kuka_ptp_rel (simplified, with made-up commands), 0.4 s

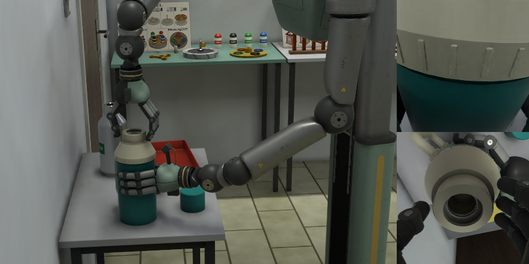R joints 89 2 -109 66 -71 6 -1, 575 10 254, 0 1 -100, -92 38 0, 74, tips 0 -47 145, 23 44 146, 0 45 146, -23 44 147. L joints -1 1 -12 67 -25 17 80, 582 4 127, 81 -58 -9, -58 -81 0, 94, tips 0 57 145, 23 -54 146, 0 -55 146, -23 -56 146. Torso joints 895. Base. Camera 838 1660 801, -25 -92 -31, -96 26 -2

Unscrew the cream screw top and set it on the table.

R: PTP_REL {A1 0.30, A2 -0.12, A3 -1.05, A4 0.33, A5 0.93, A6 0.33, A7 42.57}
R: GRIP(73.4)
L: PTP_REL {A1 0.22, A2 -0.02, A3 -0.05, A4 -0.66, A5 -0.01, A6 0.42, A7 -0.15}
L: GRIP(80.0)
SET_torso({t1 2.3})
